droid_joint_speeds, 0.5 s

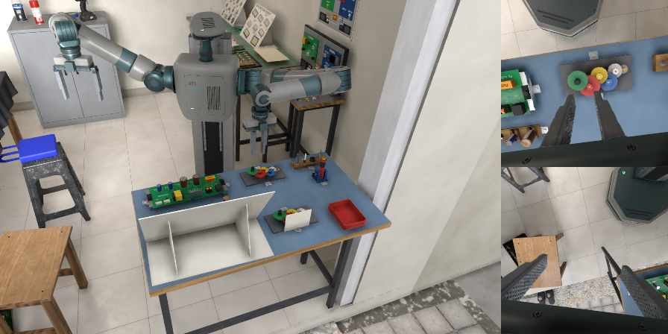R joints -3 121 28 110 -52 100 -148, 405 -446 343, 0 0 -100, 0 100 0, 128. L joints 122 56 -109 130 -71 85 -85, 443 266 149, 0 0 -100, -40 92 0, 32. Torso joints 577. Base. Camera 1703 266 1013, -80 -2 -60, -5 100 3

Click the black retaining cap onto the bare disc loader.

done
